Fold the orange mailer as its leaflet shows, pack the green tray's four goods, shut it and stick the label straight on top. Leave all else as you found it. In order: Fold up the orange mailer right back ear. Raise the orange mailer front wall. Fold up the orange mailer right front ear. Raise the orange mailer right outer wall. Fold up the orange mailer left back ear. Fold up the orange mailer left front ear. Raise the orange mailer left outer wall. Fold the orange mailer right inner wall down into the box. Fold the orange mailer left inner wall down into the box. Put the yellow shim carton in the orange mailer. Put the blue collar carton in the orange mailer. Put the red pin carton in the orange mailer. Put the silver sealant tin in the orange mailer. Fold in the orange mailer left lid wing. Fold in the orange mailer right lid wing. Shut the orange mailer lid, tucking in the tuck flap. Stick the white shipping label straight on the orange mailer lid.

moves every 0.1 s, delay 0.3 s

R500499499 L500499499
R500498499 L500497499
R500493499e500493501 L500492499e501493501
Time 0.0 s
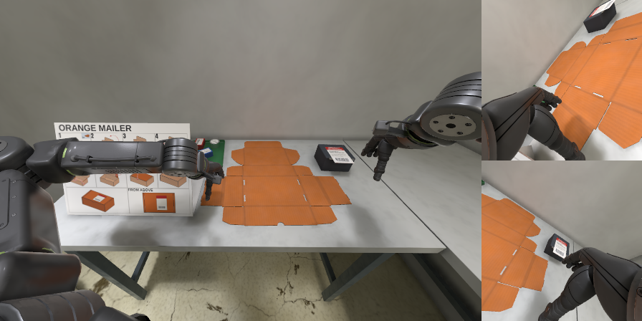C538 R580561328500600500532500595081t513490603i518589604m503590605r489590602l476588586e613519241 L477592338500600500468500405081t513510603i518411604m503410605r489410602l476412586e395544301 E519538

R500485499e500486501 L500485499e501485501
R500477498e500478501 L500477499e501478501
R500470498e499474501 L500471499e501473500
R500467498e499472501 L500468499e500472500
R500469499e499472501 L500469499e500472500
R500471499e499473501 L500471499e500473501
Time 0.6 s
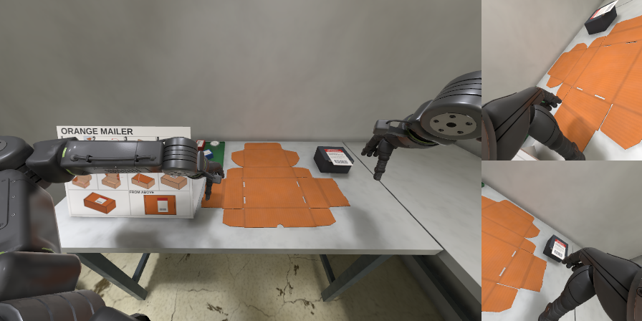C538 R580561328500600500532500595081t513490603i518589604m503590605r489590602l476588586e613519241 L477592338500600500468500405081t513510603i518411604m503410605r489410602l476412586e395544301 E519538

R500473499e499474501 L500473499e501474501
R500475499e500475501 L500475499e501475501
R500474499e500474501 L500473499e500474501
R500474499e500474501 L500473498e500473501
R500473499e500474501 L500473498e500473500
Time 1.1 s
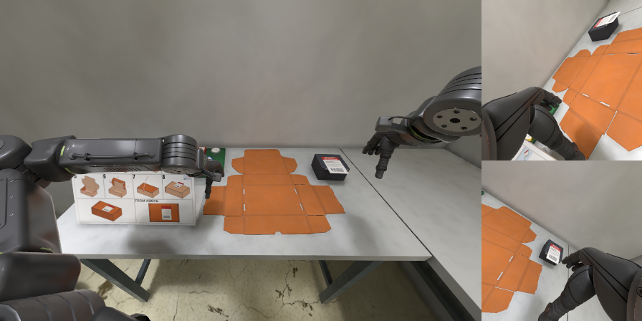C538 R580559328500600500532500595081t513490603i518589604m503590605r489590602l476588586e613519240 L477591338500600500468500405081t513510603i518411604m503410605r489410602l476412586e395543301 E519538

R500473498e500475501 L500474499e500474500
R499474498e500475501 L500474499e501475501
R499475499e500475501 L500475499e501475501
R500478499e500476502 L500478499e501476501
R500484499e501480502 L499484499e501480501
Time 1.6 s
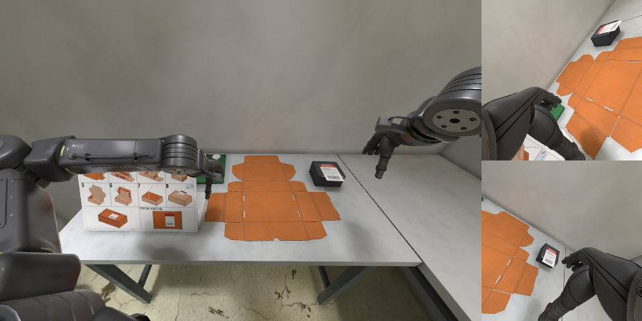C538 R580559328500600500532500595081t513490603i518589604m503590605r489590602l476588586e613518240 L477591338500600500468500405081t513510603i518411604m503410605r489410602l476412586e395542301 E519538

hold
hold
hold
L500499499
hold
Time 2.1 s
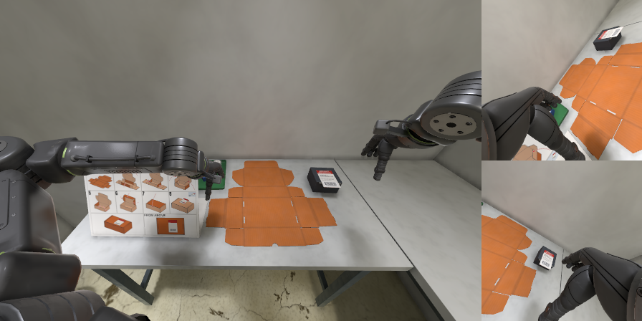C538 R580562328500600500532500595081t513490603i518589604m503590605r489590602l476588586e613519241 L477593338500600500468500405081t513510603i518411604m503410605r489410602l476412586e395544301 E519538

hold
B500498503
B499490513
B497478530
B495467546
B495458557
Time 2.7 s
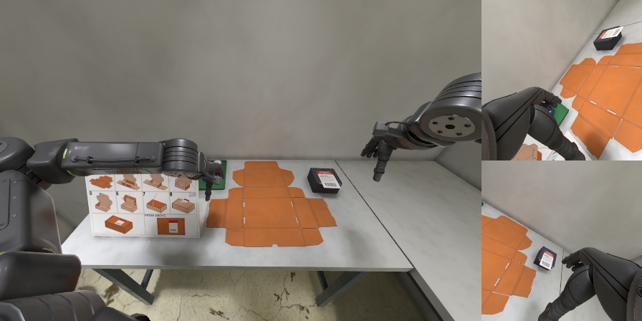C538 R580561328500600500532500595081t513490603i518589604m503590605r489590602l476588586e613519240 L477593338500600500468500405081t513510603i518411604m503410605r489410602l476412586e395544301 E519538

B495453563
B495452565
B495456560
B496464550
B497475536
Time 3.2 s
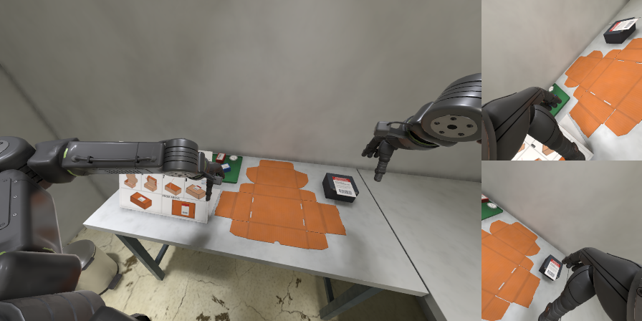C538 R580561328500600500532500595081t513490603i518589604m503590605r489590602l476588586e611520239 L477592338500600500468500405081t513510603i518411604m503410605r489410602l476412586e395544305 E519538

B498487519
hold
hold
hold
hold
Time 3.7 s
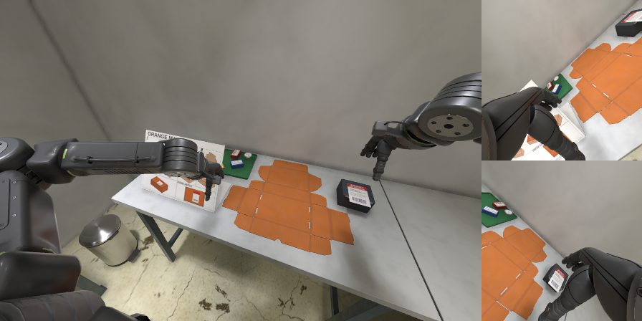C538 R579562328499600500532500595081t513490603i518589604m503590605r489590602l476588586e612519242 L476593338500600500468500405081t513510603i518411604m503410605r489410602l476412586e393545301 E519538

hold
hold
hold
hold
hold
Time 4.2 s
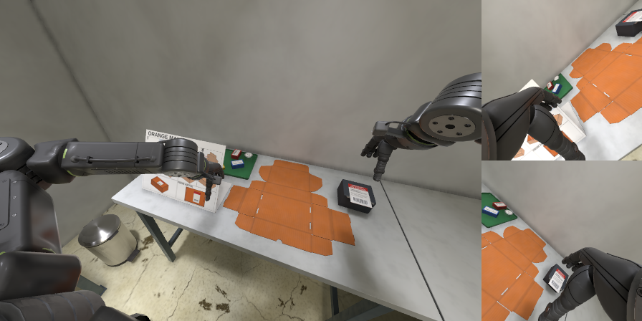C538 R580561328500600500532500595081t513490603i518589604m503590605r489590602l476588586e613519241 L477593338500600500468500405081t513510603i518411604m503410605r489410602l476412586e394544301 E519538

E490507
E467525
E441544
E428554
E437546
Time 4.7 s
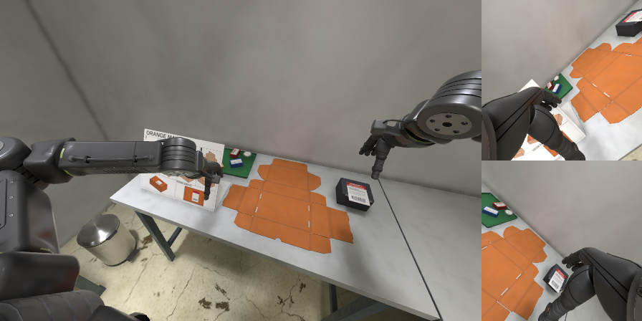C540 R575561332500600500528500596081t513490603i518589604m503590605r489590602l476588586e612519246 L472592337500600500472500404081t513510603i518411604m503410605r489410602l476412586e391544297 E516539

hold
hold
hold
hold
hold
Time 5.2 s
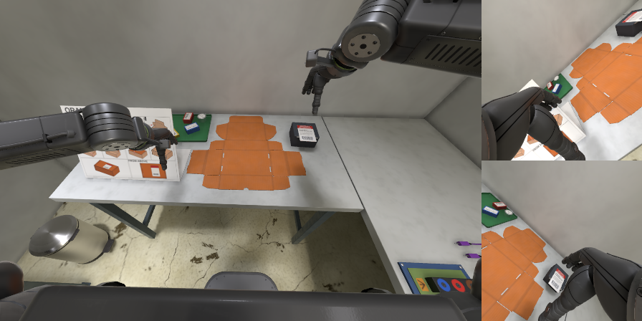C552 R543556352500600500501500600081t513490603i518589604m503590605r489590602l476588586e603514280 L443588329500600500500500400081t513510603i518411604m503410605r489410602l476412586e376539267 E500551

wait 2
L501500500
L501504506499500501500
L503511516498499501500e509507518
L507521527496499501500e513517528
L511531535494498501500e518527536
Re500498500 L515540536493498500500e522533537
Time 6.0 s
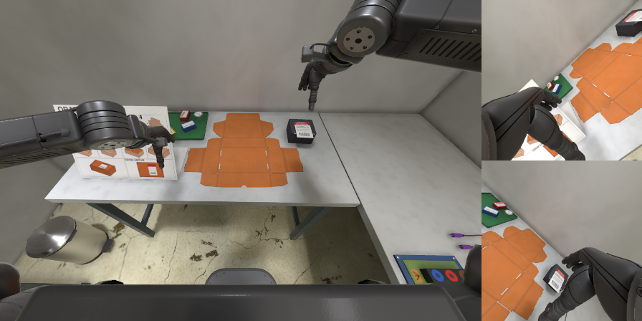C552 R543556352500600500500500600081t513490603i518589604m503590605r489590602l476588586e602514281 L442588329500600500501500400081t513510603i518411604m503410605r489410602l476412586e377539267 E500552

L516542530493498499500e522536532
L514536521495498498500e518530523
L509523511e511520513
L504510504499499499500e507511507
hold
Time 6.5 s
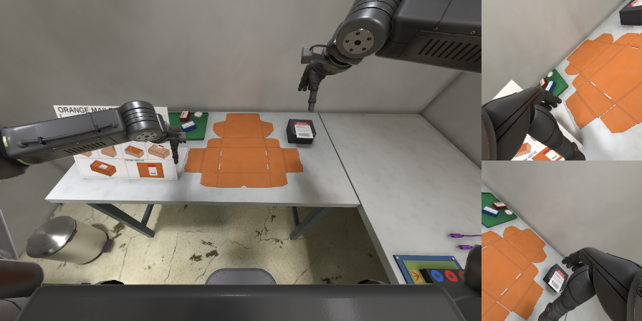C552 R543557352500600500500500600081t513490603i518589604m503590605r489590602l476588586e602514280 L447602343499599490503490401081t513510603i518411604m503410605r489410602l476412586e385552282 E500552

hold
hold
hold
hold
hold
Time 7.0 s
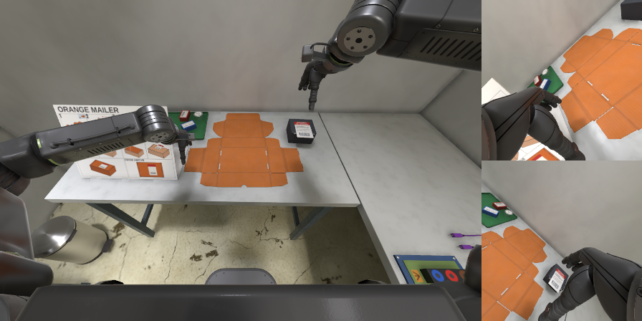C552 R543556352500600500500500600081t513490603i518589604m503590605r489590602l476588586e602514280 L449607345501599488504488401081t513510603i518411604m503410605r489410602l476412586e387554284 E500552

L500499498
hold
L500499498
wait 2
R500500499
R498503499500499500500
R496508500500497500500e501511507
R492514502500494501500e502519511
R490521504500492501500e503528515
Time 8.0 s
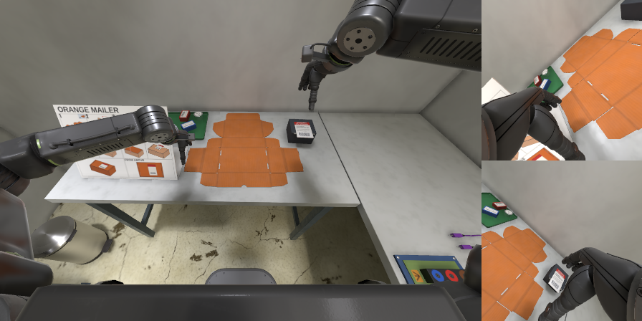C552 R543556352500600500500500600081t513490603i518589604m503590605r489590602l476588586e602514280 L449606345501599488504488401081t513510603i518411604m503410605r489410602l476412586e386554283 E500552

R488527505500491502500e503536517
R488533505500490503500e504542516
R489537505501490504500e505548514
R492540505502490504500e506555511
R497543505503491504500e506561507
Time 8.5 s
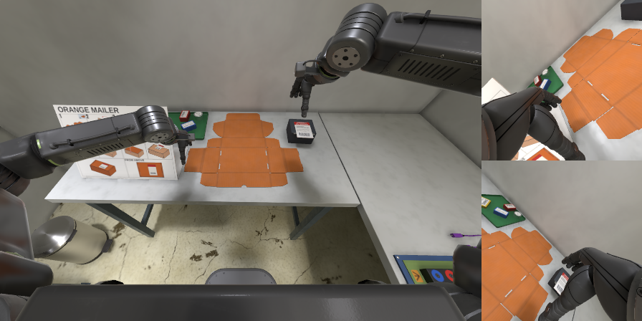C552 R539564354499600499490500600081t513490603i518589604m503590605r489590602l476588586e603522285 L449607345501599488504488401081t513510603i518411604m503410605r489410602l476412586e386554283 E500552

R503545504503493504500e507563500 Le501500501
R509546503503496504500e509563493
R516546502503498503500e508562487
R522546500504500501500e508557482
R528544499504502499500e508552477
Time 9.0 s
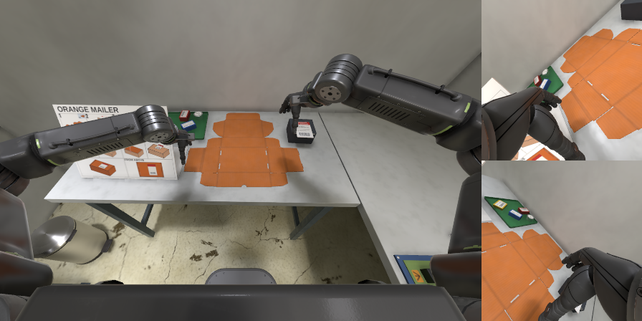C552 R536582356493600502477497597081t513490603i518589604m503590605r489590602l476588586e606544288 L449606345501599488504488401081t513510603i518411604m503410605r489410602l476412586e386554283 E500552

R532542497503503498500e507546475
R533538495502504497500e506539475
R532534494502504496500e505532476
R528528493502504496500e504524479
R522522494501503496500e503518483
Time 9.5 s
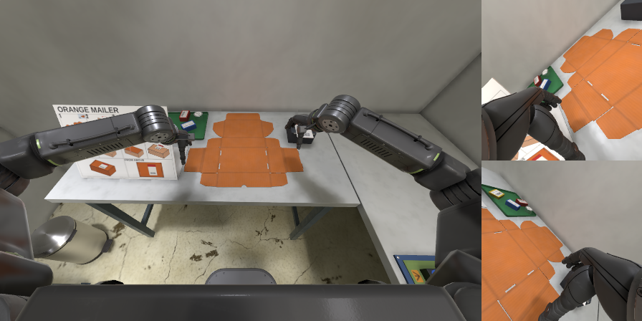C552 R547600357492600506478492597081t513490603i518589604m503590605r489590602l476588586e609568281 L449606345501599488504488401081t513510603i518411604m503410605r489410602l476412586e386554283 E500552

R516514495501502497500e501512489
R509508496
hold
hold
hold
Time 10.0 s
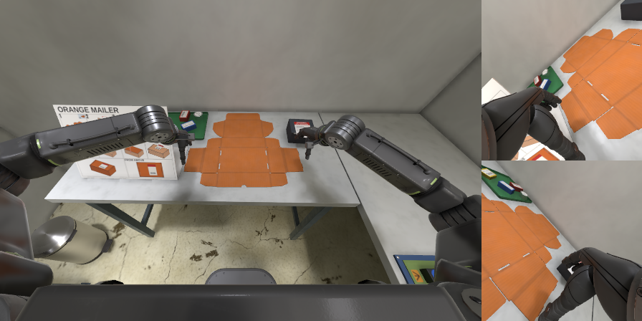C552 R557610355498600508482491598081t513490603i518589604m503590605r489590602l476588586e611578272 L449606345501599488504488401081t513510603i518411604m503410605r489410602l476412586e386554283 E500552

hold
hold
hold
R499498498
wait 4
Lm500501500
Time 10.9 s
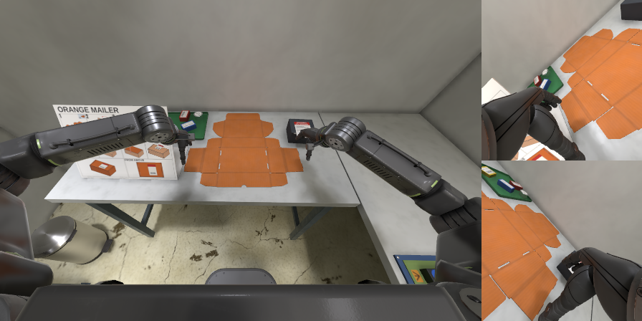C552 R557611355498600509482491598081t513490603i518589604m503590605r489590602l476588586e612578271 L449606345501599488504488401081t513510603i518411604m503410605r489410602l476412586e386554283 E500552

Li498500500m500516499r500509501l500502501
Li497500500m500537488r500536496l502520506
Li496500500m501547468r502554473l505545497
Li497500500m502536463r502544457l506552473
Lm501516473r502521462l504533460
Li499500500m501504488
Lm500501494l500500488
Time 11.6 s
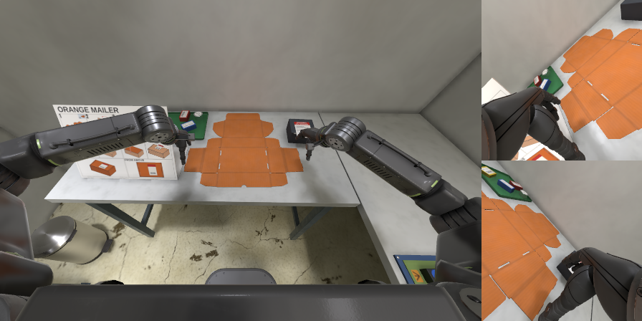C552 R557611355498600509482491598081t513490603i518589604m503590605r489590602l476588586e612578271 L449606345501599488504488401063t513510603i514411604m504459577r491463578l481457583e386554283 E500552

Lm500500496r500500498
Rt506503501i500503499m500501500 Lr500499496l500500498
Rt531522501i501508497m500508499r500503499 Ll501500498
Rt549548489i503521488m500521494r499510496l498504498
Rt543570472i504526481m500528489r497523487l495508494 Ll500500499
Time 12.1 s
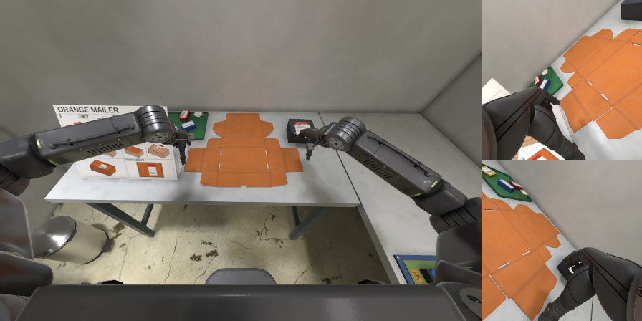C552 R557611355498600509482491598081t513490603i518589604m503590605r489590602l476588586e612578271 L449606345501599488504488401061t513511603i513411604m505463563r491467559l482468553e386554283 E500552

Rt510575460i504523481m500525486r496526483l492513488
Rt488554469m500518487r497517488l492512488
Ri501504496m500508493r499508493l495506494
Rt489509496i501502498m501501499r499504497l497503497
Rt494499505i501495505m501479513r500492506l499499501
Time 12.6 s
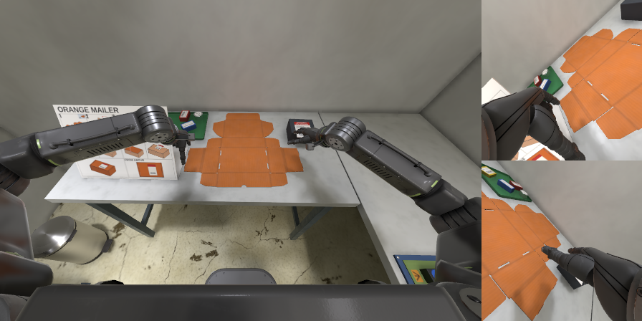C552 R557611355498600509482491598031t560576569i522617586m503623591r486617587l470598578e612578271 L449606345501599488504488401061t513511603i513411604m505463563r492466555l482468550e386554283 E500552

Rt492491511i502487510m501432512r502454518l502479511
Rt487486513i502480514m501412478r506418497l510443505
Rt482485509i502485509m500435454r506426461l514435476
Rt485490505i500490505m501473457r507459449l510456458
Rt492494502i499493503m500496481
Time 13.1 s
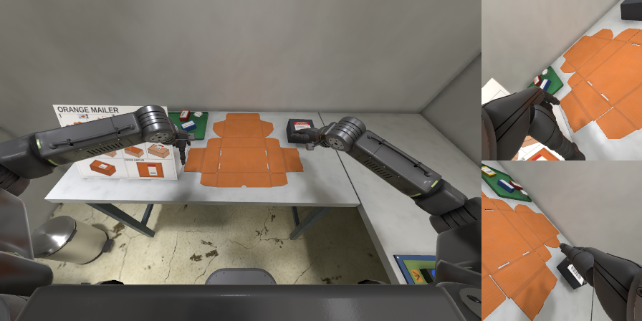C552 R557611355498600509482491598002t545579573i524609593m504580606r486591600l469587585e612578271 L449606345501599488504488401061t513511603i513411604m505463563r492466555l482468550e386554283 E500552

Rt497497500i499495503m500500494r499499491
Rt499498501m500501495r500500496 Li500501500
R500508506l500501499 L500508508t500494501i500506501
R500522518t500499500 L500521524t500491500i500510498
R500535529t499499500 L500533537t500488495i500515490
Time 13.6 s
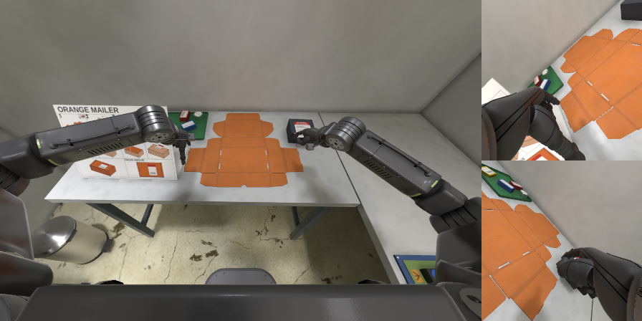C552 R557611355498600509482491598000t528567579i524593602m504534557r492531552l482531547e612578271 L449606345501599488504488401061t513511603i513411604m505463563r492466555l482468550e386554283 E500552

R500542535t500500499 L500539545t500487488i500513487
R500544536 L500541547t500489487i500508489
R500544535 L500541546t500495493
R500544534501501499500 L500540545t500497497i500499500e534518523
R500543535 L500541546t500494499i501507499m500500499r500500499l500499499e540518525
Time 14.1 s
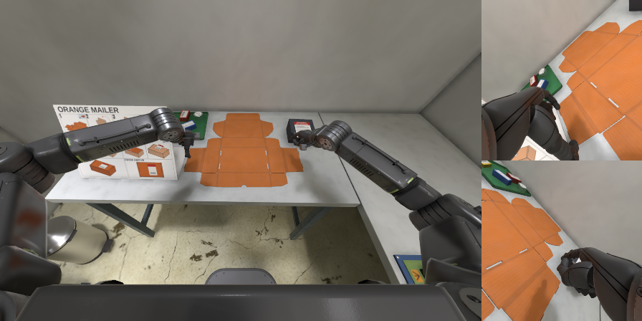C552 R558624366498600508482492598000t527566579i524593602m505534554r492531549l482532546e605584276 L449619359501599487504487401033t513493594i513431593m505463563r492466555l482468550e394560290 E500552

R500535528 L500541547t500498499i500501500m501500500r500500501l501500500
R500521516 L499541547t500495499i501506498m500500499r500500499l501500499
R500508506 L499532536t500502499i499497500m500500501r500500501l500500501
L500518520502500501500
hold
